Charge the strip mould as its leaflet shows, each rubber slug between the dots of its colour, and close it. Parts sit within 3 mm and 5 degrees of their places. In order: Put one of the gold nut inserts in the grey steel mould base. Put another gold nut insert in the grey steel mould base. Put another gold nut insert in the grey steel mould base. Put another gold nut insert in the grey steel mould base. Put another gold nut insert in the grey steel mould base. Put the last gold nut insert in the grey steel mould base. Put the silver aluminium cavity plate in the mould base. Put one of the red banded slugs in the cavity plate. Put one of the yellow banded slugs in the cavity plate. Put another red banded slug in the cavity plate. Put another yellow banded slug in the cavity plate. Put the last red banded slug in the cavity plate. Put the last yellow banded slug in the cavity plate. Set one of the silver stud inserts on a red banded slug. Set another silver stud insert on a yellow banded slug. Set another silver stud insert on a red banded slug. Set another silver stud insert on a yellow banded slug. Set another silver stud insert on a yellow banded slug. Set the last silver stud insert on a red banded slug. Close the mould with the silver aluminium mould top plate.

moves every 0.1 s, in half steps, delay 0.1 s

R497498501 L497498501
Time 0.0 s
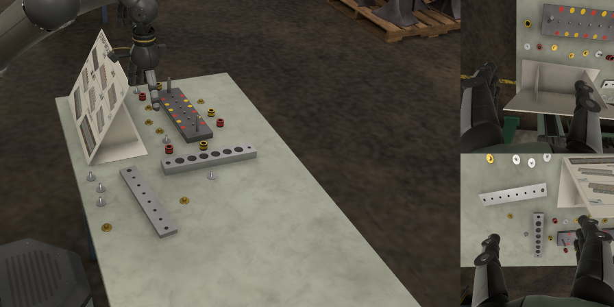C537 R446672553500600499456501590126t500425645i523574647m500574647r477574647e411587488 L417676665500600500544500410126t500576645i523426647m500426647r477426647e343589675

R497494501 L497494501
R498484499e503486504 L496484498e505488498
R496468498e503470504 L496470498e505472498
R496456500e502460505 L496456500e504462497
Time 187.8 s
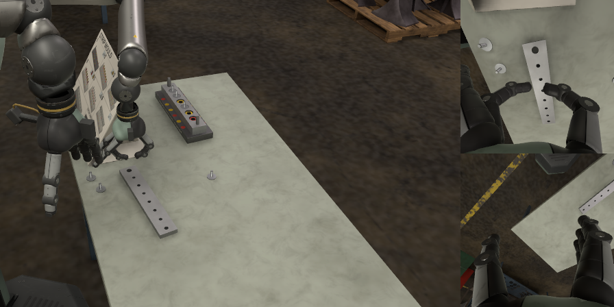C537 R430642423500600499519501598126t500425645i523574647m500574647r477574647e363557392 L431724543500600500596500526017t500518629i523398629m500484631r477397629e428623609

L419526468
L436520475
L457518482
L477518488
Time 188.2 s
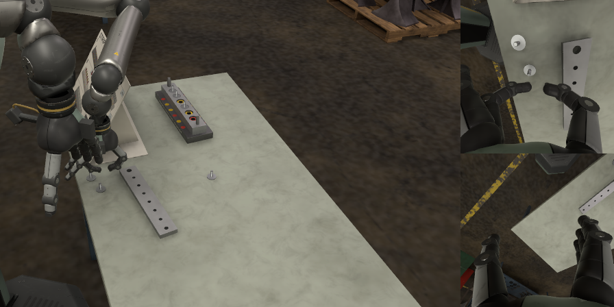C537 R430642423500600499519501598126t500425645i523574647m500574647r477574647e363558392 L413730536500600500596500527017t500518629i523398629m500484631r477397629e430631601

L490516493
L498512495
L499506497
hold
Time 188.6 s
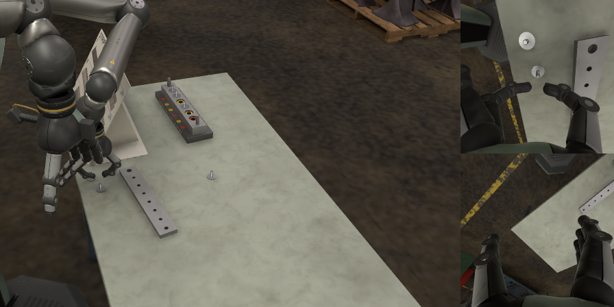C537 R430642423500600500519501598126t500425645i523574647m500574647r477574647e363558392 L411734534499600500596501527017t500518629i523398629m500484631r477397629e430634598

hold
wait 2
L499500502
L500500504e500492500
hold
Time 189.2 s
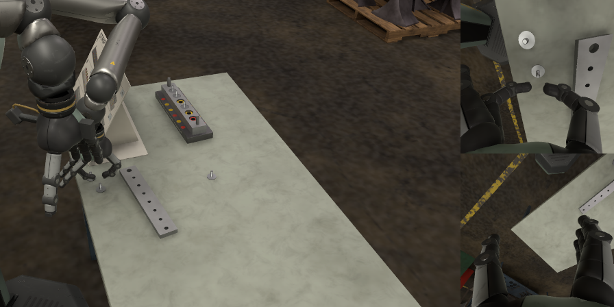C537 R430642423500600500519501598126t500425645i523574647m500574647r477574647e363558392 L411734533499600500596501527017t500518629i523398629m500484631r477397629e430634598

hold
hold
hold
L498518504
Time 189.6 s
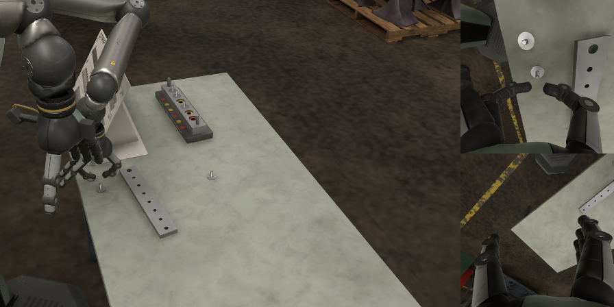C537 R430642423500600500519501598126t500425645i523574647m500574647r477574647e364557392 L411734534499600500596501527017t500518629i523398629m500484631r477397629e430633598

L497538505499500497500
L497542505
L497536501
L498528499
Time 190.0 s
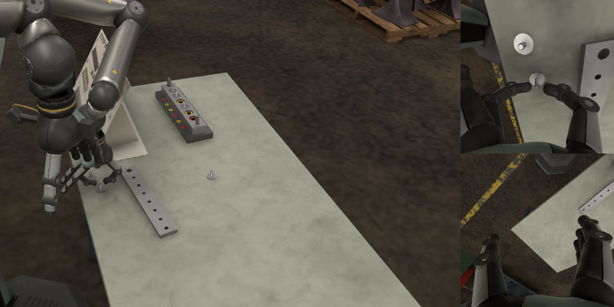C537 R430642423500600500519501598126t500425645i523574647m500574647r477574647e364557392 L410741534500600500596500527017t500518629i523398629m500484631r477397629e429637598

L497518501
L497508501
hold
hold
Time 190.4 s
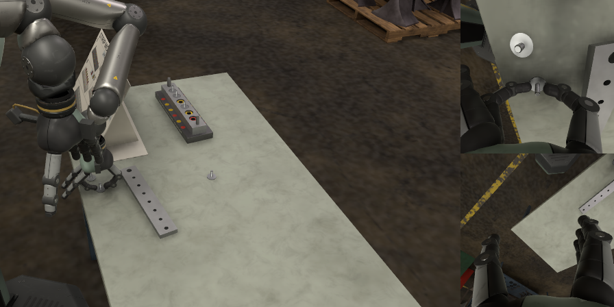C537 R430642423500600500519501598126t500425645i523574647m500574647r477574647e364557392 L410745534500600500596500527017t500518629i523398629m500484631r477397629e428640598

Lt500498500m500502500
Lt500495500m500505500
Lm500505500
Lt500496500m500505500
Lt500496500m500505500
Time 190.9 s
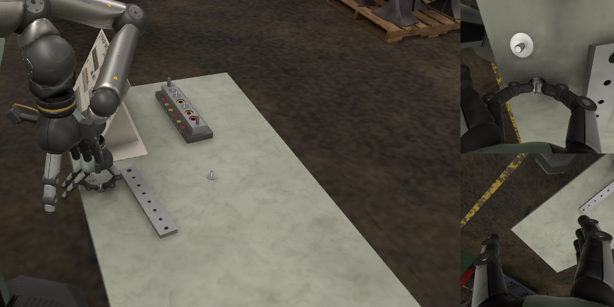C537 R430642423500600500519501598126t500425645i523574647m500574647r477574647e364557392 L410745534500600500596500527009t500515629i523398629m500488631r477397629e428640598

Lt500496500m500505500
Lt500501499m500501499
Lt500499498i500502502m500504497r500502502
Li500505504m500505496r500506505
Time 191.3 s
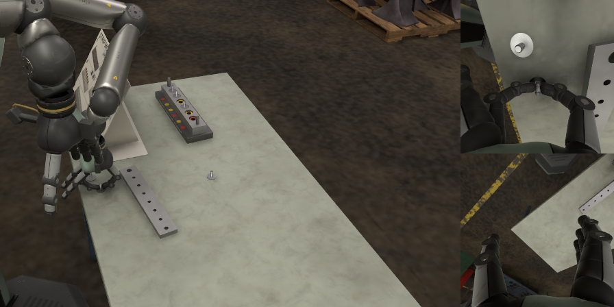C537 R430642423500600500519501598126t500425645i523574647m500574647r477574647e364557392 L410745534500600500596500527005t500513629i523398629m500490631r477397629e428640598

Lt500498498i500506505
Lt500497498i500506505m500504498r500506505
Lt500497499i500506505r500506505
Li500507505r500507505
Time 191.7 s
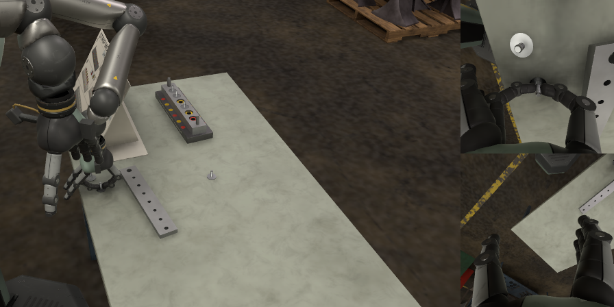C537 R430642423500600500519501598126t500425645i523574647m500574647r477574647e364557392 L410745534500600500596500527004t500513628i523404634m500492630r477404635e428640598

L499496502i500507504r500506504
L499488502i500507504m500505498
L501476503i500507504r500504502
L511454506r500504502
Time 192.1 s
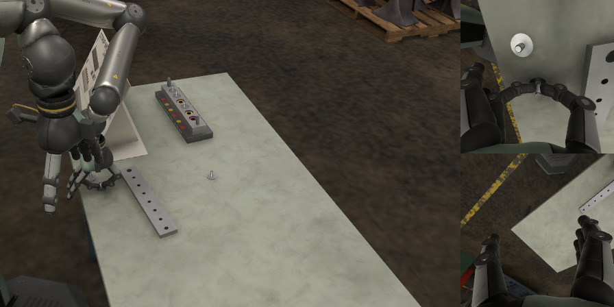C537 R430642423500600500519501598126t500425645i523574647m500574647r477574647e364557392 L410744534500600500596500527004t500513629i523412640m500492630r477411639e428639598

L526436511i500504503r500504502
L547430523r500505502
L567430531
L581438539e494440542
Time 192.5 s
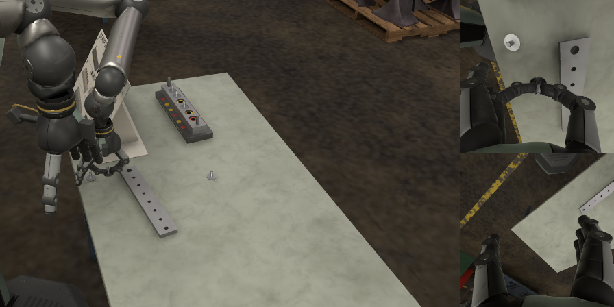C537 R430642423500600500519500598126t500425645i523574647m500574647r477574647e364557392 L418730538501600500596500527004t500513629i523417643m500492630r477417642e429631603

L586446543e490446540
L584454551e485458537
L581460561
L570470573
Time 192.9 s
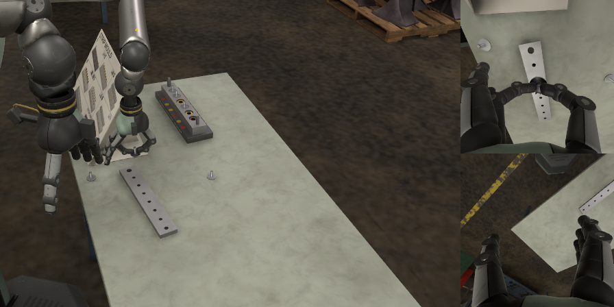C537 R430642423500600500519501598126t500425645i523574647m500574647r477574647e363557392 L437719548500600500596500527004t500513629i523417643m500492630r477418643e426619613

L561476586501498498500
L548486598
L536492603
L524500608
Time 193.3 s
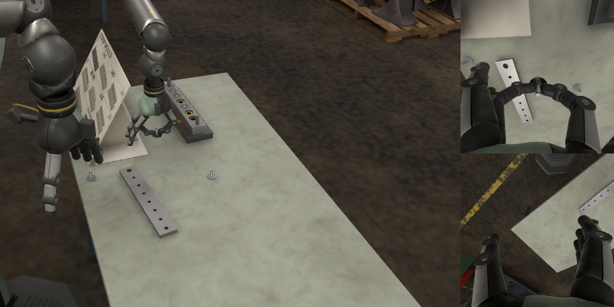C537 R430642423500600500519501598126t500425645i523574647m500574647r477574647e363557392 L450715567501600500596499528004t500513629i523417643m500492630r477418643e418615624

L518504607e452488547
L513508607
L513508609
L509508607
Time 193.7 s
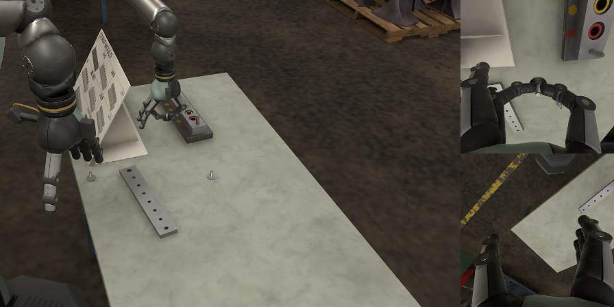C537 R430642423500600499519501598126t500425645i523574647m500574647r477574647e363557392 L455716591501600500596499528004t500513629i523417643m500492630r477418643e407613635

L510508609
L510508609
L510508609
L511508608
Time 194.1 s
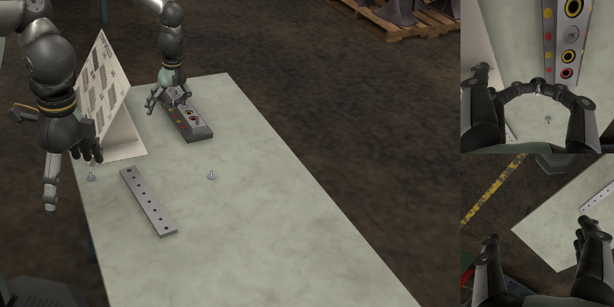C537 R430642424500600499519501598126t500425645i523574647m500574647r477574647e363557392 L457719615500600500596500528004t500513629i523417643m500492630r477418643e398614642

L510508605
L508514600e500498500
L507520585
L507528556
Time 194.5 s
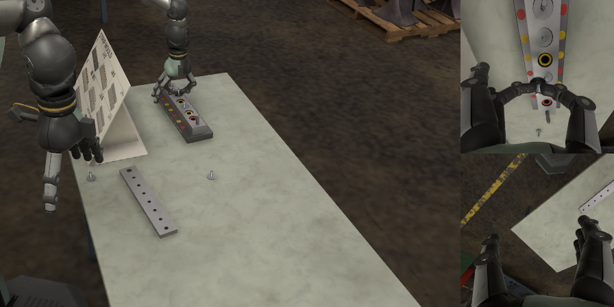C537 R430642424500600499519501598126t500425645i523574647m500574647r477574647e364557392 L460722638500600500596500528004t500513629i523417643m500492630r477418643e395614644

L500536525
L499530506
L498520499
hold
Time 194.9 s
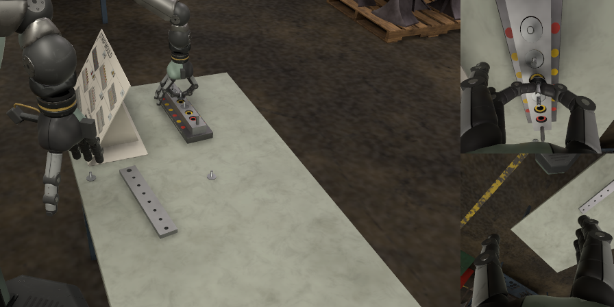C537 R430642424500600499519501598126t500425645i523574647m500574647r477574647e364557392 L461729644500600500596500528004t500513629i523417643m500492630r477418643e397616642

L496500498
hold
hold
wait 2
L497496496
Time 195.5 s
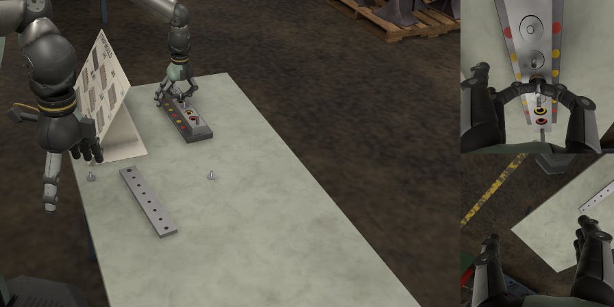C537 R430642424500600499519501598126t500425645i523574647m500574647r477574647e364557392 L460730644501600500596499528004t500513629i523417643m500492630r477418643e398617642

hold
L497496496
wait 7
L496502498
L495508497
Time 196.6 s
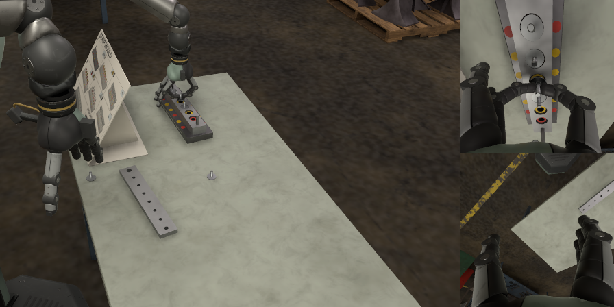C537 R430642424500600499519501598126t500425645i523574647m500574647r477574647e364557392 L460730643501600500596499528004t500513629i523417643m500492630r477418643e397617642

L496512498
L498512499
hold
L497500496
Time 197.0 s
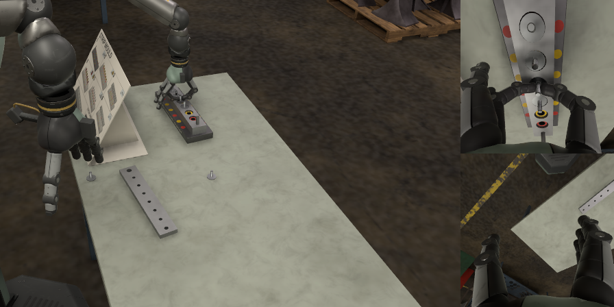C537 R430642424500600499519501598126t500425645i523574647m500574647r477574647e364557392 L460732643501600500596499528004t500513629i523417643m500492630r477418643e398618641

hold
hold
hold
L498496499t500498499m500503498
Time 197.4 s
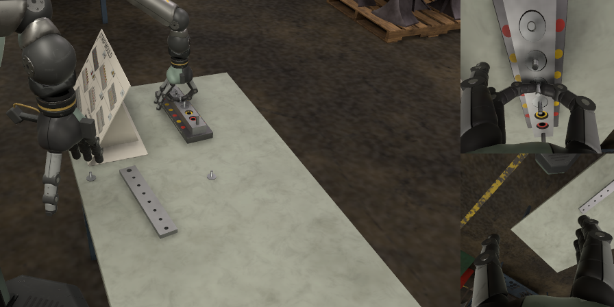C537 R430642424500600499519501598126t500425645i523574647m500574647r477574647e364557392 L460733643501600500596499528004t500513629i523417643m500492630r477418643e398618641

Lt500499500m500501500
Lt500501500m500499500
hold
Lt500501500
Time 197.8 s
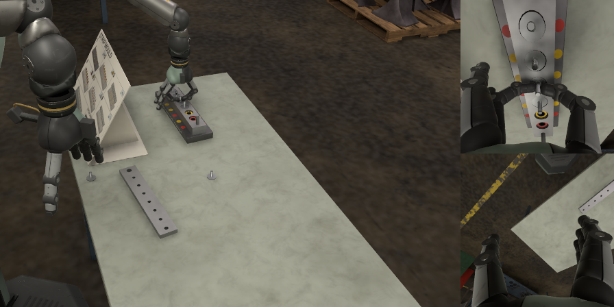C537 R430642424500600499519501598126t500425645i523574647m500574647r477574647e364557392 L460733643501600500596499528005t500513629i523417643m500491631r477418643e398618641

Lt500501500m500499500
Lt500504500m500497500
L496494498t500506500i500493496m500493500r500493496
L496478498t500505500i500488492m500494500r500489494
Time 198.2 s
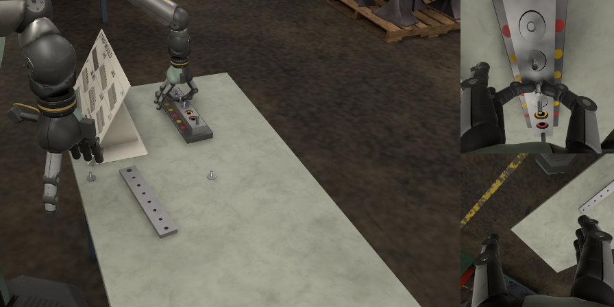C537 R430642424500600499519501598126t500425645i523574647m500574647r477574647e364557392 L460733643501600500596499528007t500514629i523417643m500490631r477418643e398618641

L497464494t500502500i500488492r500488493
L494460469i500489492r500487492
L491464441t500499500i500491493
L490468413i500494495r500493495
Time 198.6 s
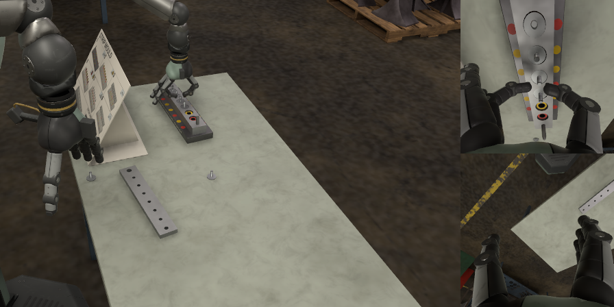C537 R430642424500600499519501598126t500425645i523574647m500574647r477574647e364557392 L460727641501600500596499528018t500519629i523404635m500484631r477405635e396616643

L488474399499500502500i500496497r500496497
L487478393
L485480392i500499499e529494484
L487480393
